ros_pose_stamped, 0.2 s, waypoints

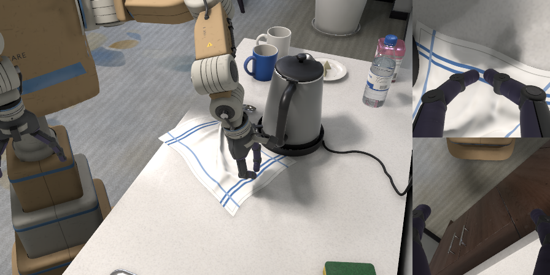R 284 11 1006, 0 0 -100, 0 100 0, 125, tips 0 -71 147, 0 70 147. L 439 503 945, 2 31 -95, 67 -71 -21, 4, tips 0 11 146, 0 -10 147. Camera 1088 138 1690, -71 26 -65, 36 93 -2
right_pose: {position: {x: 0.2838, y: 0.0107, z: 1.0061}, orientation: {x: 0.000, y: -1.000, z: 0.001, w: 0.001}}
right_gripper: {position: 0.1246}
right_thumb: {thumb_x: 0.0000, thumb_y: -0.0710, thumb_z: 0.1466}
right_index: {index_x: 0.0000, index_y: 0.0703, index_z: 0.1472}
left_pose: {position: {x: 0.4386, y: 0.5026, z: 0.9447}, orientation: {x: -0.922, y: -0.354, z: -0.067, w: 0.142}}
left_gripper: {position: 0.0042}
left_thumb: {thumb_x: 0.0000, thumb_y: 0.0109, thumb_z: 0.1458}
left_index: {index_x: 0.0000, index_y: -0.0099, index_z: 0.1466}

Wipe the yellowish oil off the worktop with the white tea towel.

right_pose: {position: {x: 0.2839, y: 0.0109, z: 1.0059}, orientation: {x: 0.000, y: -1.000, z: 0.002, w: 0.001}}
right_gripper: {position: 0.1054}
right_thumb: {thumb_x: 0.0000, thumb_y: -0.0609, thumb_z: 0.1456}
right_index: {index_x: 0.0000, index_y: 0.0603, index_z: 0.1462}
left_pose: {position: {x: 0.4386, y: 0.5023, z: 0.9287}, orientation: {x: -0.922, y: -0.354, z: -0.068, w: 0.142}}
left_gripper: {position: 0.0045}
left_thumb: {thumb_x: 0.0000, thumb_y: 0.0103, thumb_z: 0.1466}
left_index: {index_x: 0.0000, index_y: -0.0102, index_z: 0.1468}
